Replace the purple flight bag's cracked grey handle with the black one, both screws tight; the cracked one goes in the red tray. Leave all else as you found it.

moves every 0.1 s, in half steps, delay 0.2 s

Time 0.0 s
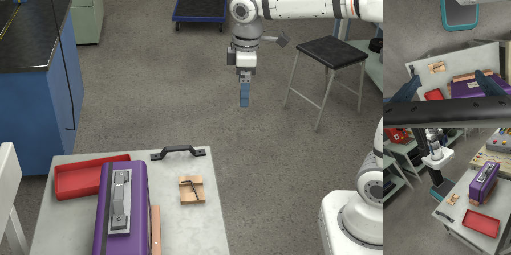C536 R533657506500600501494501400110e611585457

hold
B500500497
B500500490
B500500478
B500500464
R501500502 B500500450
B500500437
R501500502 B500500425
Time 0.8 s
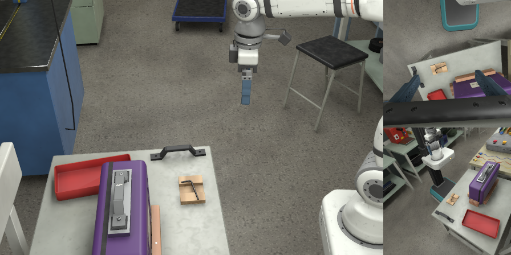C536 R537657512500600501487501401110e611585458

R501500502 B500499413
B500499403
B500499394
B501498387
R500500503500502500500 B501499383
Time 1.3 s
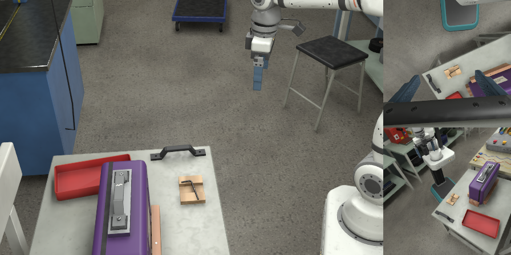C536 R550657529500600501468501405110e612585461

B499499380
B499498380
B501495382
R500504507 B500497385
B498498389
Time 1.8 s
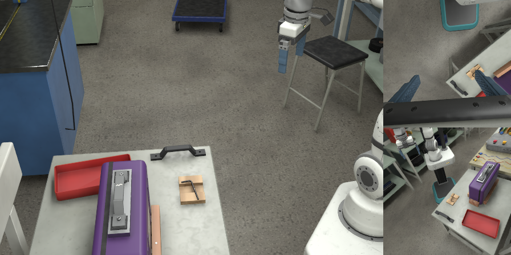C536 R575657549500600501441501419110e614585465

B501494399
B500494408
R498502501 B498497418
B500494430
R499502506 B500493443
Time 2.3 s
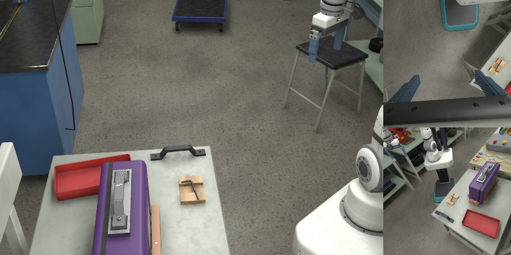C536 R601657557500600501422501438110e617585468

B498495456
B498494469
R499498498500498500500 B499493482
B503493497
B511493514
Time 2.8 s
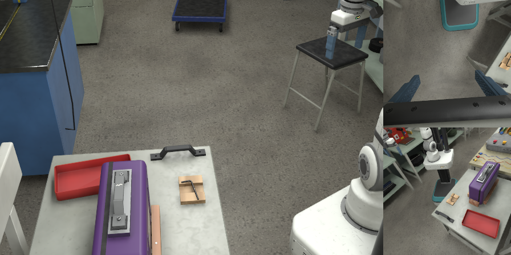C536 R612657561500600500416501446110e618585469

R498500501 B521494537
R495504506 B529496562
B536498587
R496500498 B541500607
B546503620
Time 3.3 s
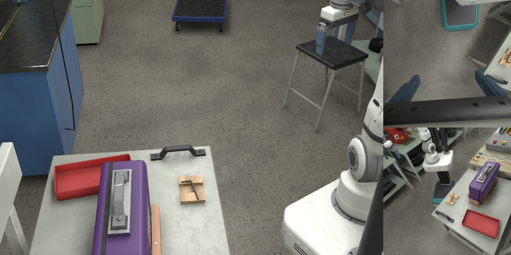C536 R597657572500600501420501440110e610585479

R496500501500498500500 B549505627
B551506631
B551509628
B549511622
B544511609
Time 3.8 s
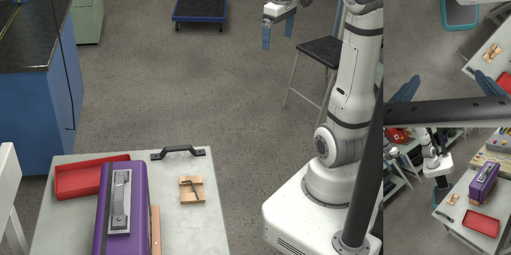C536 R549657579500600501441500419110e590585495

B537512590
B531516562
R499500498 B522517536
R503500500500502500500 B511518515
R508498501
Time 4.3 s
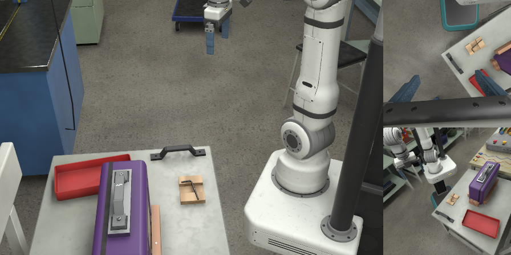C536 R514657574500600501462501407110e573585503

R504498499
hold
hold
hold
hold
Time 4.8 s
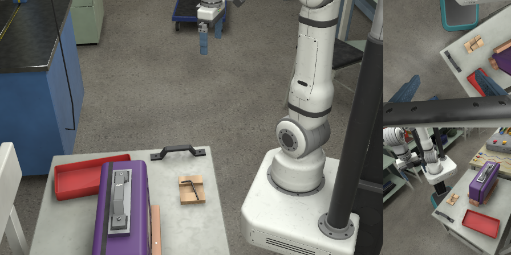C536 R514657575500600501462501408110e572585504

hold
hold
hold
R492504486500496500500 B500500500
R481510472500490500460
R463520448500482500460
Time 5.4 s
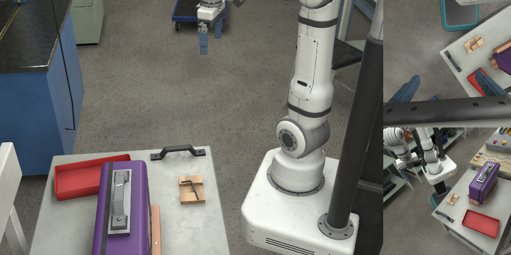C536 R514657575500600501462501408110e571585504

R453526428500474500460
R445528411500470500460
R437532407500468500460
R436534406498468501460
R437534404498468501460
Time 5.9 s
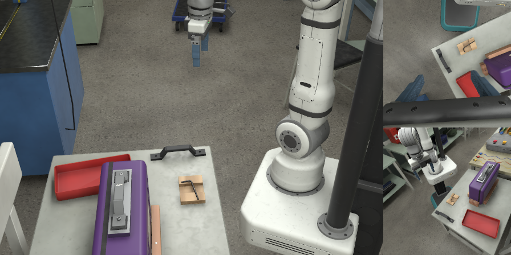C536 R501664557500600501484501401080e573585502

R437532404498468501460
R437534404498466501460
R437534407497466500461
R436534406498468501500
R436534406498468501500
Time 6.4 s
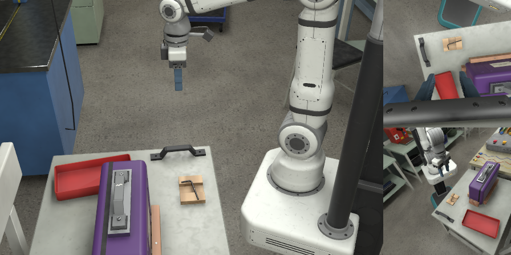C536 R487672535500600501510501401039e568586503

R437534404498468501500
R436534406498468501500
R436534406498466501500
R436534406498466501500
R437534407498468501500
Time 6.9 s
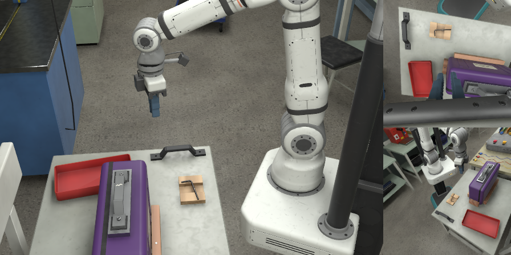C536 R470680511500600501538501407014e554587503

R442536414498470501500
R447536424498474501500
R462532446498482501500
R479524469500490500500
R490512487
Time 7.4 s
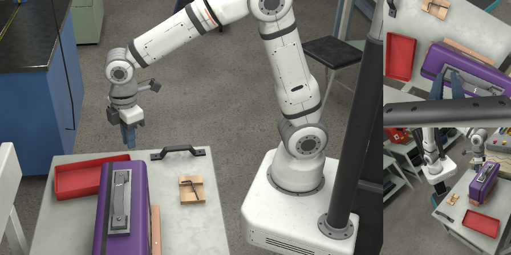C536 R456689489500600500561500421014e538592498

R498504497498498501500
hold
hold
R499512498
R495528496
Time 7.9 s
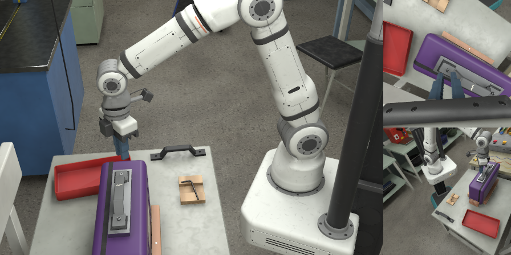C536 R454692486500600500563500423014e536593497

R495546496500498500500
R496552495
R499542498
R499526498
R500512500
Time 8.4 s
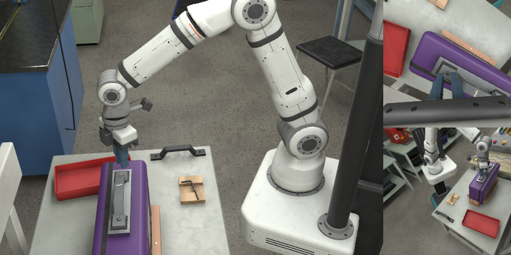C536 R453702486500600500564500423014e531595496

hold
hold
hold
R500502500
R500506500502500499500
R500510500
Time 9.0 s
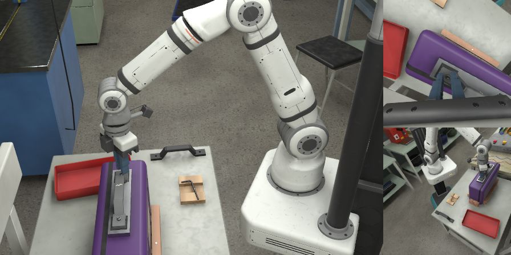C536 R453704486500600500564500423014e530595496

R500512500
R502512499
R502510499
hold
hold
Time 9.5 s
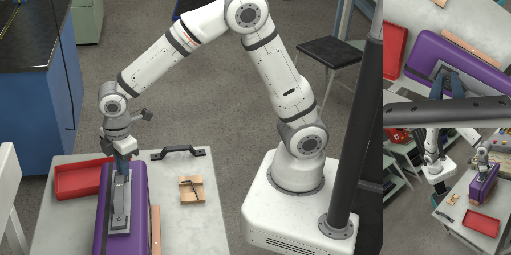C536 R453706485500600500564500423014e528596496

R500500500500500500486
hold
hold
R500500500
hold
hold
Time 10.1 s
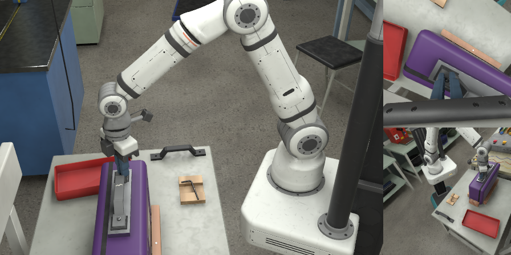C536 R453707485500600500564500423008e528596496

hold
R497500502500458500500
R495500504497416500500
R495500504497394500500
R495500504500394500500
R494500502501394502500
R493500500500394500500
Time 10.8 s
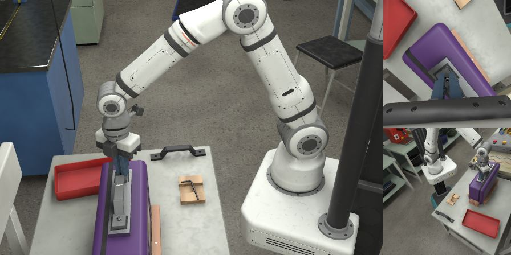C536 R452707486500600500598499479008e528597496

R494500499500394500500
R494500499498392501500
R495500496498392501500
R495500496498400501510
R496500498500436500505
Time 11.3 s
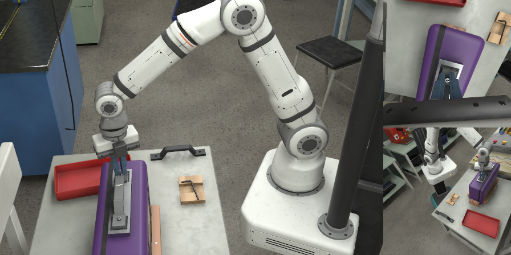C536 R450707486500600500580500560007e527597496

hold
R500500500500496500500
R502500499500506500500
R503500500500542500500
R504500505501582502500
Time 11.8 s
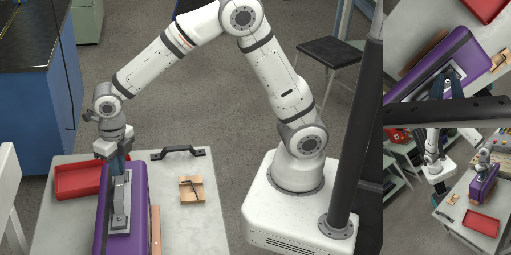C536 R450707485501600500553500585012e526597495

R504498505501602502500
R505498504500606500500
R506500501500606500500
R508500501502606499500
R507500500502606499500
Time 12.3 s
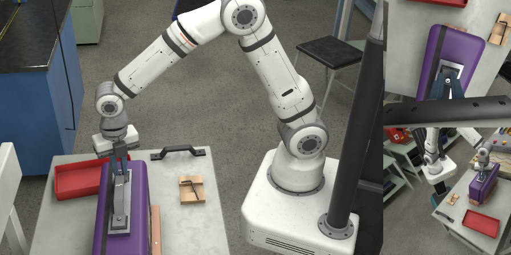C536 R451707486500600500598500517012e527597496

R506500498500608500500
R506500498500608500500
R506498498500600500487
R503498498500564500500
hold
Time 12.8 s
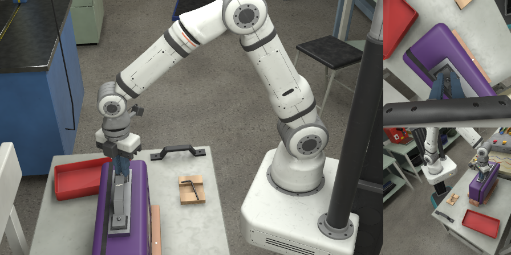C536 R453707486500600500572500431012e528596496

R500500500500504500500
R500500500500492500500
R498500501500456500500
R497500502500418500500
R494500502500398500500
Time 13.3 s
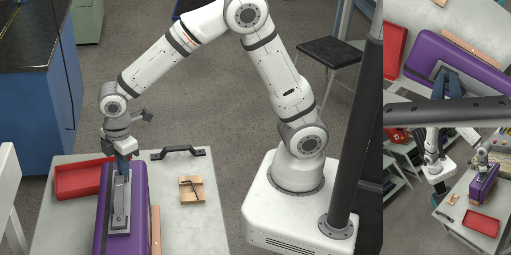C536 R453707486500600500568500427008e528596496

R494500502500394500500
R493500500500392500500
R494500499499392498500
R493500498499392498500
R495500496498392501500
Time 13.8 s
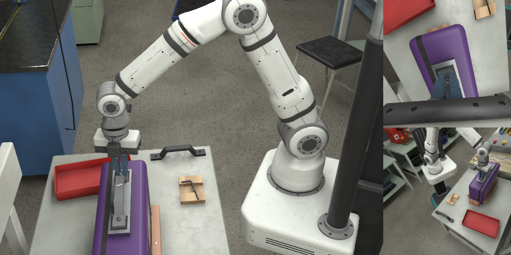C536 R451706486500600500600500509008e527597496

R495500496498392501500
R496500495500398500510
R498500497500434500504
R499500498500474500500
hold
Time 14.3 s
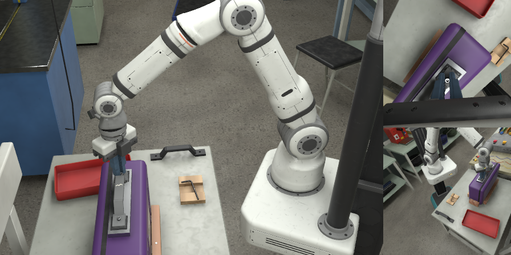C536 R450706485500600500554499584008e526597495

hold
hold
R502500503500544500500
R504500505500586500500
R505500504500608500500
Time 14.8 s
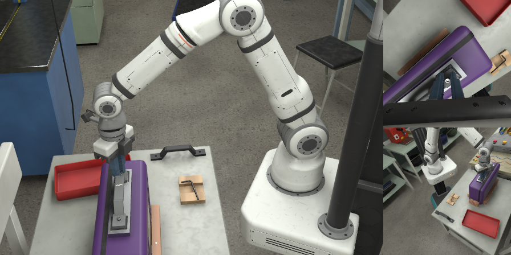C536 R450707485500600500552500586012e526597495

R507498502500610500500
R507498502500610500500
R506500501502610499500
R507500500502610499500
R506500498502610499500
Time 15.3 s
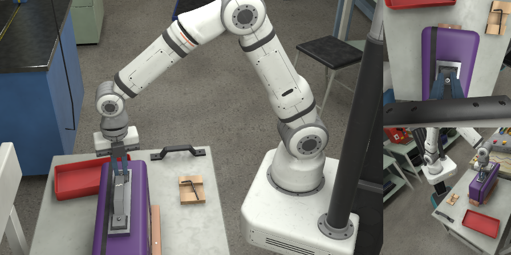C536 R451706486500600500600500498012e527597496

R506498498501610502500
R505500496500602500488
R503500498500566500500
hold
R500500500500504500500
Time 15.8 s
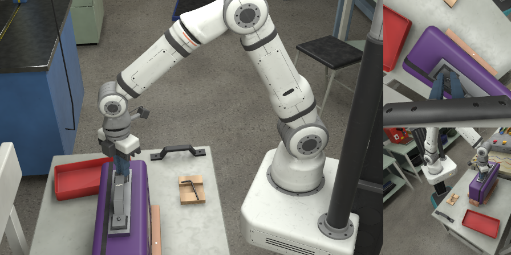C536 R453707485500600500566500425009e528596496

R500500500500494500500
R498500501500456500500
R497500502500414500500
R495500504500392500500
R494500502500390500500
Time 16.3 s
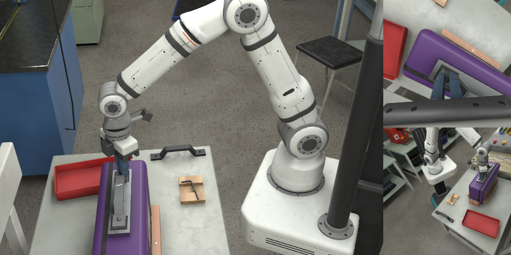C536 R452707486500600500576500436009e528596496

R493500500500390500500
R493500500500388500500
R493500498500388500500
R493500498497388500500
R495500496497388500500
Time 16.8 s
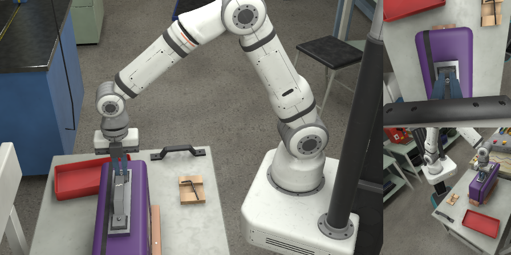C536 R451706486500600501593500538009e527597496

R496500495500396500510
R498500497501434502504
R499500498500474500500
hold
R500500500498508501500
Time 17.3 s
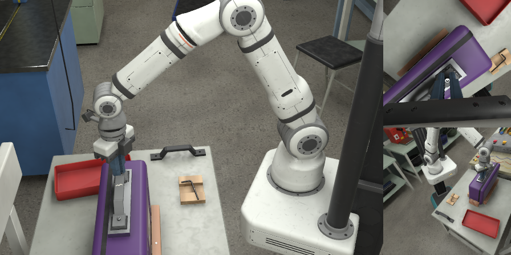C536 R450706485500600501547499588013e526597495

R502498503500544500500
R504498505500586500500
R504500505500608500500
R505500504501614502500
R507500502502614499500
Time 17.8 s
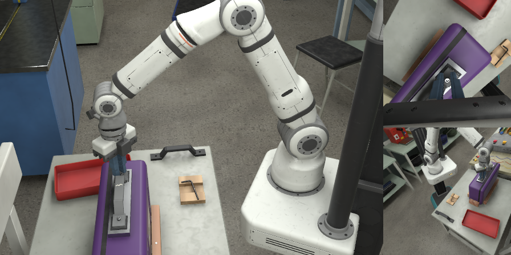C536 R450706486500600500578500563013e527597496

R507500500502614499500
R507500500500614500500
R507498500500614500500
R508498497500614500500
R505500496502606499487
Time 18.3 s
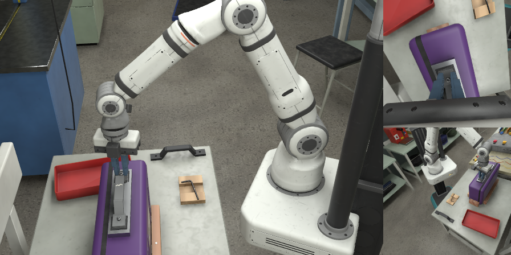C536 R452707486500600500595500468013e528596496

R502500496502568499500
hold
R500500500500504500500
hold
hold
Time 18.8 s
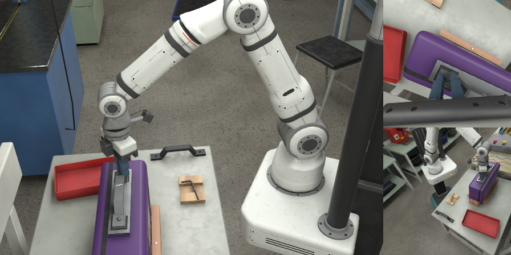C536 R453706485501600500559500420013e528596496

hold
hold
R500498500500492500500
R498498501500454500500
R497498502498414501500
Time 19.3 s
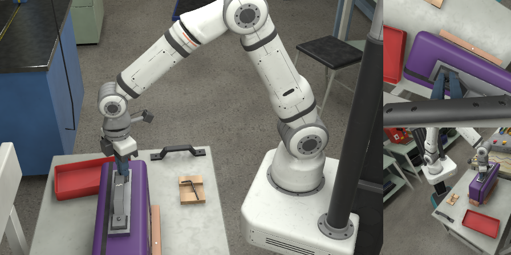C536 R453707485500600500560500420009e528596496

R495498504498390501500
R494498502500386500500
R493498500500384500500
R493498500500384500500
R494498499498384501500
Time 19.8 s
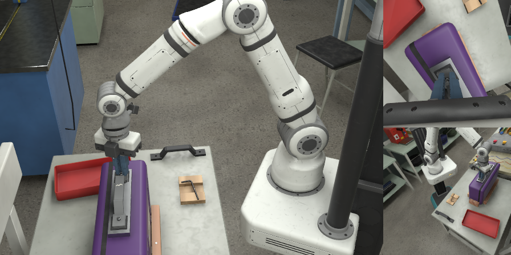C536 R451706486500600500600500498009e527597496

R495498496498384501500
R495498496498384501500
R496498495500392500510
R498498497500430500504
R499498498500480500500
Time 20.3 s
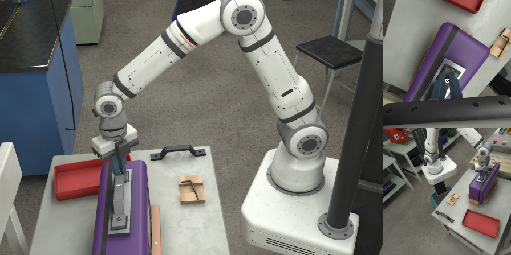C536 R450706485500600500562500579009e527597495

R501500502500542500500
R505502504500590500500
R506500505500614500500
R506498505500618500500
R507500502500618500500
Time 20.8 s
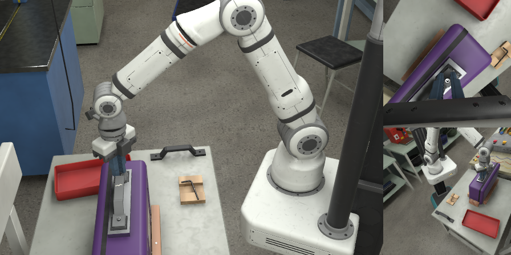C536 R450706486500600500576500565013e527597496

R506500501500618500500
R507500500502618499500
R506500498502618499500
R508500497502618499500
R506498495500610500487
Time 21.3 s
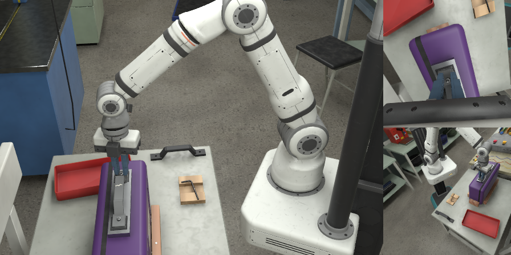C536 R452706486500600500594500466013e528596496

R503498498500572500500
hold
R500500500
hold
hold
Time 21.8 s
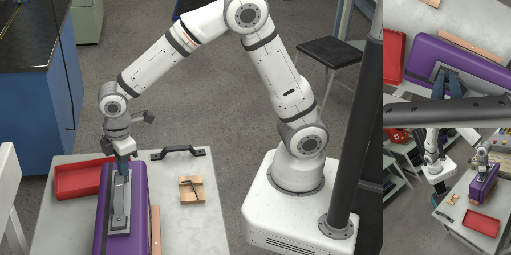C536 R453706485500600500556500417008e529596496

R497500502500452500500
R495500504500406500500
R494500505500382500500
R494500502498380501500
R493500500498380501500
R494500499498380501500
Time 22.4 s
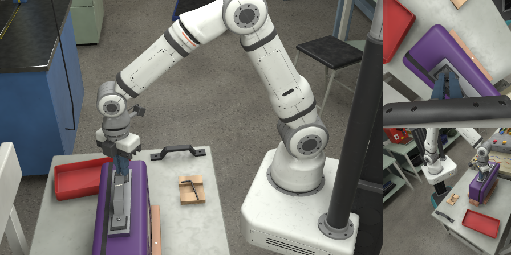C536 R452706486501600500594500467008e528596496

R493500498500380500500
R495500496500380500500
R496500495500380500500
R496500495498388501510
R499500496497426500505
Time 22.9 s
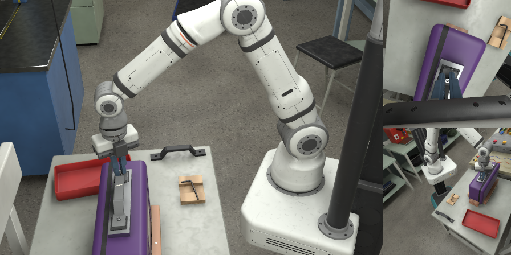C536 R450706486500600500575500566007e527597495

R499500498500470500500
R500500500
R500500500500508500500
R502498503500550500500
R504500505500594500500
